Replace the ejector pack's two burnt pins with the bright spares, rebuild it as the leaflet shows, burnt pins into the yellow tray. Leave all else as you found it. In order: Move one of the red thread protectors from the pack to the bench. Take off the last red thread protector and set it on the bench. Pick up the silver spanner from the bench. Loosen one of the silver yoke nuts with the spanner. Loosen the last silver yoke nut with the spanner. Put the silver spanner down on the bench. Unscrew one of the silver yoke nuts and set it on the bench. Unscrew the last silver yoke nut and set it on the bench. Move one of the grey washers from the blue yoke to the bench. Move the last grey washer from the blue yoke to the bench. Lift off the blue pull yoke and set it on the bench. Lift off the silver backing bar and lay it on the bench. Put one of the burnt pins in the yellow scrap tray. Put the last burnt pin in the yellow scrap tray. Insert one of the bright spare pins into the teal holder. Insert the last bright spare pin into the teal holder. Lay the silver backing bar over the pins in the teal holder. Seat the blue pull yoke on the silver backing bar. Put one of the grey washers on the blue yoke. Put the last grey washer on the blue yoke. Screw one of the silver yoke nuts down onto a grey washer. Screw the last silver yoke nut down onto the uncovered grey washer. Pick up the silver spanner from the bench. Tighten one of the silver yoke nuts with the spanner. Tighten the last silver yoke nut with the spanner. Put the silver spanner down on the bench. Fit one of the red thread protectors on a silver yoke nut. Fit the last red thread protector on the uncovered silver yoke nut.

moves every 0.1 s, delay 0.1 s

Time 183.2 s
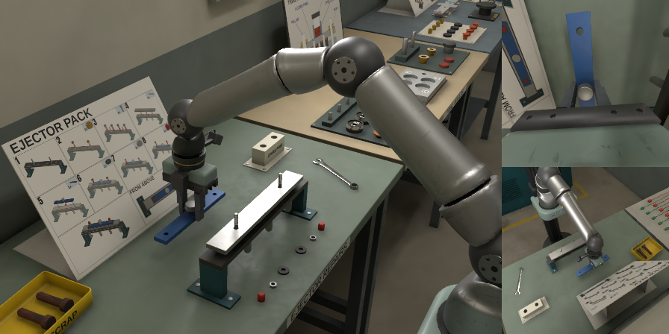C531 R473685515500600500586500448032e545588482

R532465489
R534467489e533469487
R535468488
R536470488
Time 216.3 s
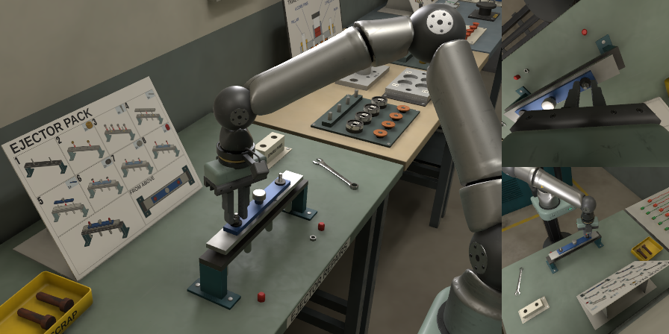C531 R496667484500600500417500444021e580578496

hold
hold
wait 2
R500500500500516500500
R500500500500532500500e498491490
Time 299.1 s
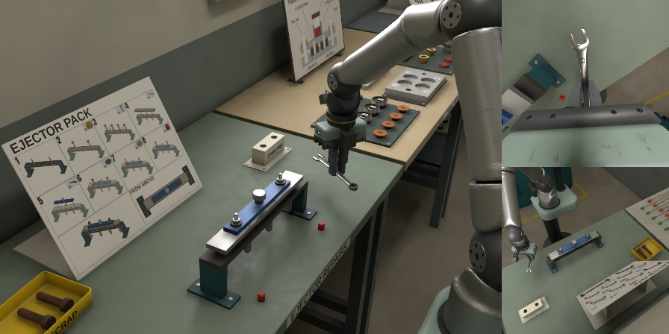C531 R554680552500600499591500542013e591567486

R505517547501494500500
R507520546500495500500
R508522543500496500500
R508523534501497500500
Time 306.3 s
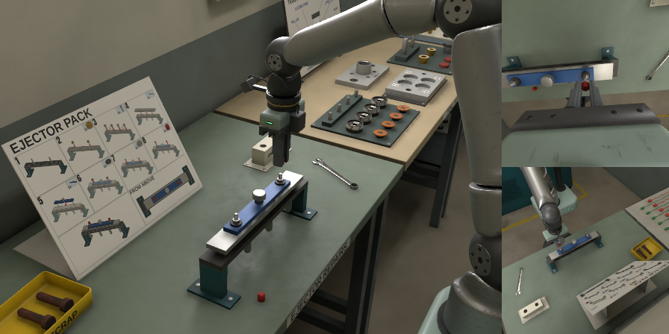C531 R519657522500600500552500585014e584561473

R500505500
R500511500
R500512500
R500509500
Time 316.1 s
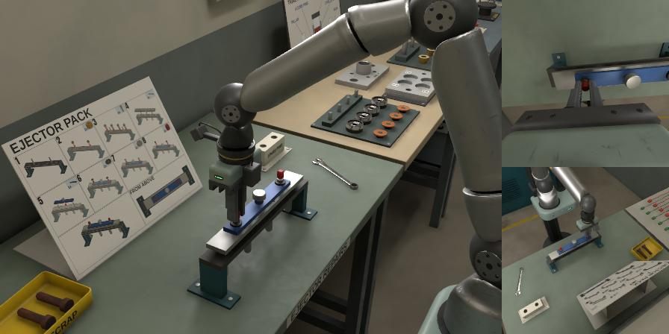C531 R496665484500600500552500585014e572561465

hold
R500503500
R500501500
R500499500
R500498500
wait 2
R500498500500500500516
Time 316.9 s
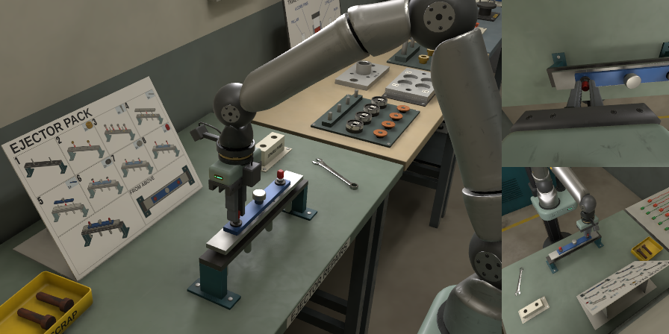C531 R496665484500600500552500585014e572561465

hold
R500498500
hold
R500496500
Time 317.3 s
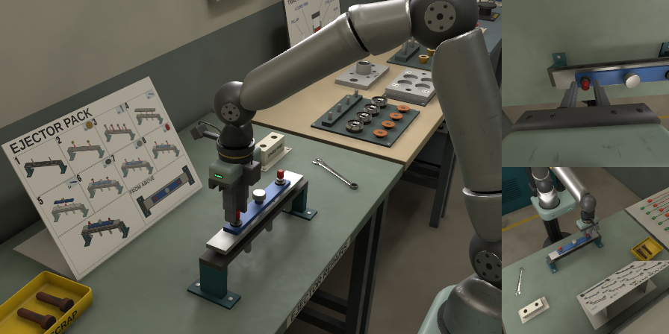C531 R496665484500600500552500585030e572561465

R500489500
R502479499
R506470497
R512464494
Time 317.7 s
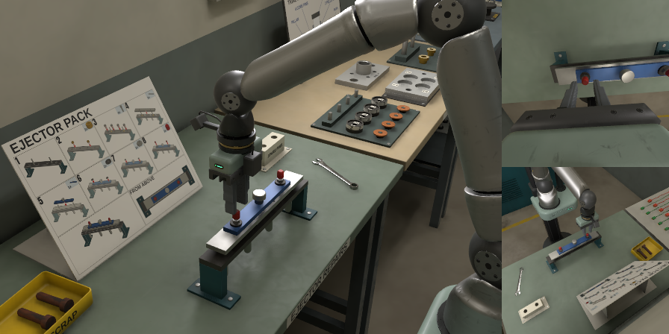C531 R497658484500600500552500585030e574560463

R519463491
R520469490500500500540
R517478491
R511487495
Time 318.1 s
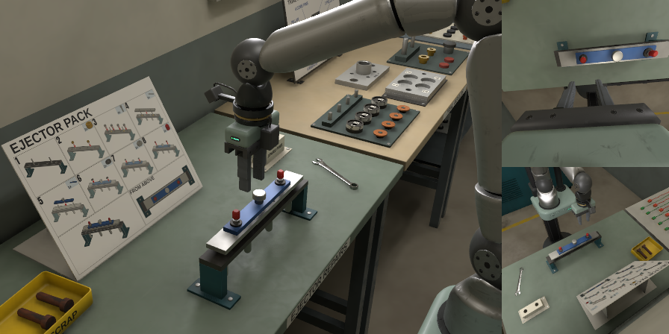C531 R504643480500600500552500585054e583554453

hold
hold
hold
hold
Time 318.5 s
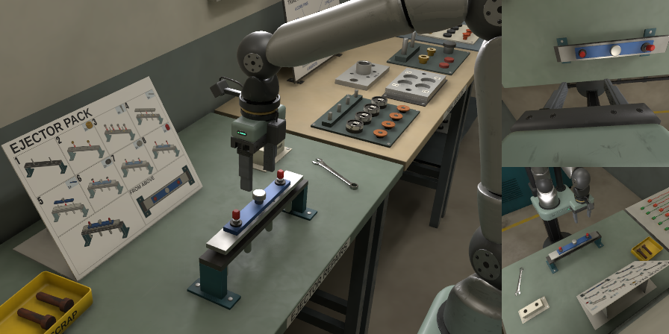C531 R506641479500600500552500585070e586553449

R500500500
hold
hold
hold
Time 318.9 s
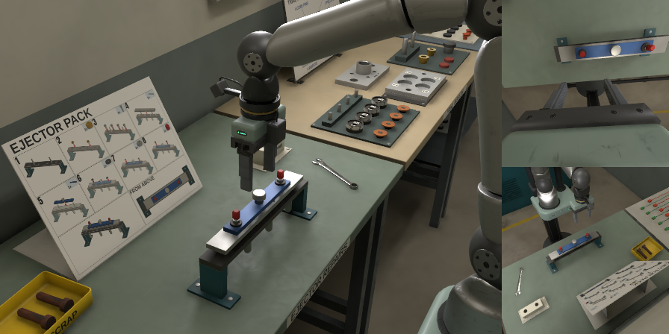C531 R506641479500600500552500585070e586553449

hold
hold
hold
hold
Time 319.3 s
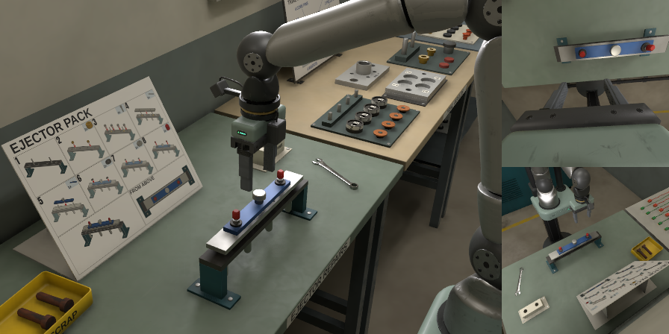C531 R506641479500600500552500585070e586553449

done
